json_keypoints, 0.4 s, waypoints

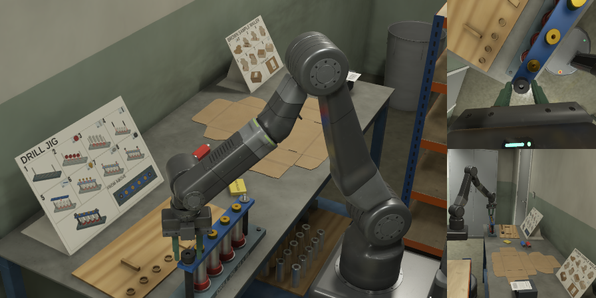R 429 246 160, 0 0 -100, -83 -56 0, 40. Base. Camera -183 1198 1147, 41 -75 -53, -88 -48 0
{"arm": {"points": [428.4, 246.5, 279.6, 453.6, 263.3, 159.6, 403.5, 229.4, 159.5]}, "base": [0.0, 0.0, 0.000]}

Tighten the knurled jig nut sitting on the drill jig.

{"arm": {"points": [428.7, 246.2, 279.4, 429.1, 276.2, 159.4, 428.4, 215.8, 159.5]}, "base": [0.0, -0.2, 0.000]}
